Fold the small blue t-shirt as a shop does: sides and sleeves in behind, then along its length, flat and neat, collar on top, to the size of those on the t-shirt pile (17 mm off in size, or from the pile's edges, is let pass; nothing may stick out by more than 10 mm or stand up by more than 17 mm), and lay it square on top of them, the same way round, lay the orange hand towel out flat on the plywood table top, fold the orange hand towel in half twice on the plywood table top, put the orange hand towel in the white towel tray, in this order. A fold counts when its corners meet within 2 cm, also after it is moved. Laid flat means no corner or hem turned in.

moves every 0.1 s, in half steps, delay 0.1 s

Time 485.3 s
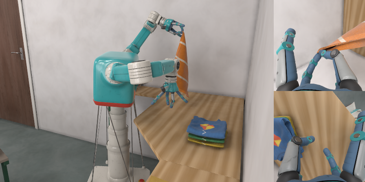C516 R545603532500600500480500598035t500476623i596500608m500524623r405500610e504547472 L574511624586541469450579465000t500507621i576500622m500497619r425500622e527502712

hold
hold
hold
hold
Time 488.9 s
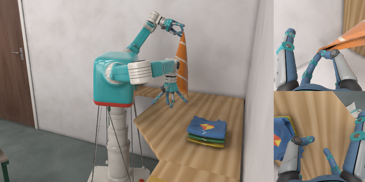C516 R545603532500600500480500598035t500476623i596500608m500524623r405500610e504547472 L574511624586541469450579465000t500507621i576500622m500497619r425500622e527502712

R509500511514506493500
R515502519523510491500 L498498500
R519504525529512490500m500501500
R520504531533514490500
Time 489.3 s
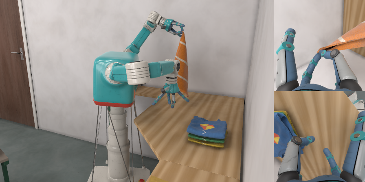C516 R548604536507599515486486598035t500476623i596500608m500524623r405500610e500548470 L574511624586541469450579465000t500507621i576500622m500497619r425500622e527502712

R522504535533514492500
R522506537532514494500
R522508541532514496500
R522508543532514498500
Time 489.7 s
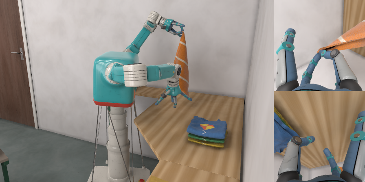C516 R553606543513593535495466594035t500476623i596500608m500524623r405500610e499550470 L574511624586541469450579465000t500507621i576500622m500497619r425500622e527502712

R521508547534514500500
R521508553534516502500
R521508559532516502500
R520510563532516502500
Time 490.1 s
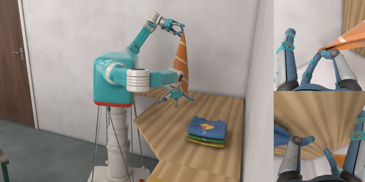C516 R558607555517582555505444582035t500476623i596500608m500525623r405500610e501555470 L574511624586541469450579465000t500507621i576500622m500497619r425500622e527502712

R518510563532514504500e529534510
R513508555528512506500
R510504541520510503500
R505502522512506503500
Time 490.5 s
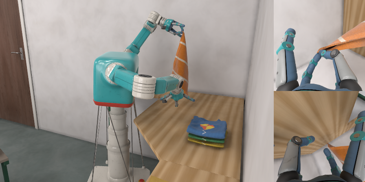C516 R561609567521569569515428568035t500476623i596500608m500525623r405500610e508563472 L574511624586541469450579465000t500507621i576500622m500497619r425500622e527502712

hold
hold
hold
hold
hold
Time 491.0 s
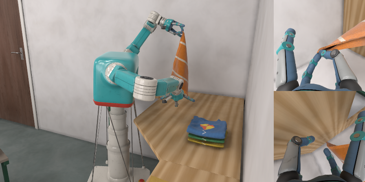C516 R562610569521567571517426565035t500476623i596500608m500525623r405500610e509565472 L574511624586541469450579465000t500507621i576500622m500497619r425500622e527502712

hold
R498500500
hold
hold
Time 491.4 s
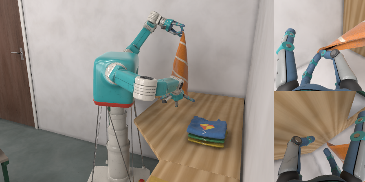C516 R562610569521567571517426565035t500476623i596500608m500525623r405500610e509565472 L574511624586541469450579465000t500507621i576500622m500497619r425500622e527502712

hold
R500496500
hold
hold
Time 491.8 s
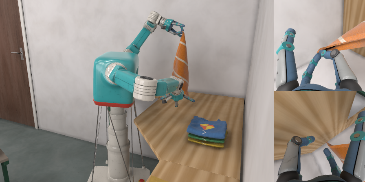C516 R562610569521567571517426565035t500476623i596500608m500525623r405500610e509565472 L574511624586541469450579465000t500507621i576500622m500497619r425500622e527502712

R498498500
hold
hold
hold
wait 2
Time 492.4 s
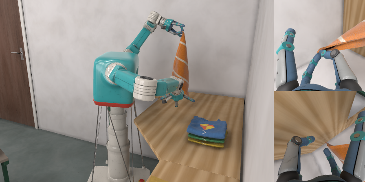C516 R562610569521567571517426565035t500476623i596500608m500525623r405500610e509565472 L574511624586541469450579465000t500507621i576500622m500497619r425500622e527502712

hold
hold
hold
hold
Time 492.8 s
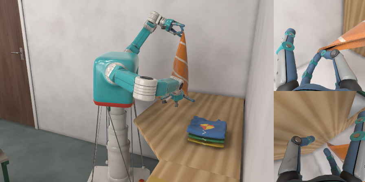C516 R562610569521567571517426565035t500476623i596500608m500525623r405500610e509565472 L574511624586541469450579465000t500507621i576500622m500497619r425500622e527502712

hold
hold
hold
R500494502502504502500 L502498500496496502500
